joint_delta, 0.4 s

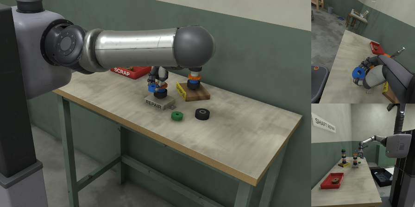R joints 147 74 19 120 -44 -48 -40, 365 -168 914, -30 17 -94, 49 87 0, 27, tips 12 20 104, 20 59 105, 5 59 105, -8 34 50. Torso joints 742. Base. Camera -429 -761 1396, 70 52 -48, 61 -79 4

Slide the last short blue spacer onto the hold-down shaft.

R521377620396645405533485t501507499i499495499m500498499r500501498 B500500500
